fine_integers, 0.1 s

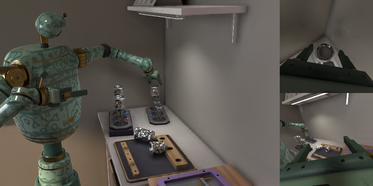R 393 -239 459, 39 92 -9, 92 -38 12, 110. L 289 786 215, 8 61 -79, 99 -12 0, 83. Base. Camera 1095 -1107 784, -42 86 -30, 90 43 -3
39311,-23881,45938,-15327,-11531,-15236,11000,28905,78566,21515,-19691,-17387,-6753,8314,0,0,0

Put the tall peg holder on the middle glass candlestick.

39307,-23908,45933,-15323,-11526,-15241,11000,29488,75911,24286,-19218,-18440,-7036,8314,-6,-4,3
